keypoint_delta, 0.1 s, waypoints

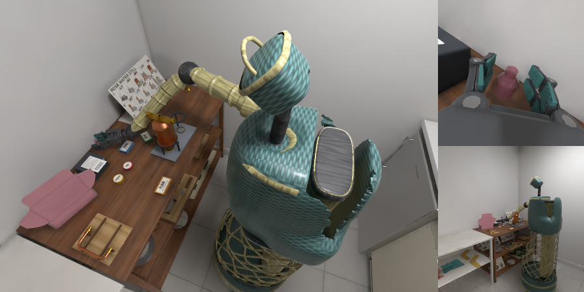R -738 1033 862, -96 25 -13, -14 0 99, 66. Base. Camera 1091, -1 78 62, 100 1 0

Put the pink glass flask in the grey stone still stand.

R500517500501500500501499500 B500500500
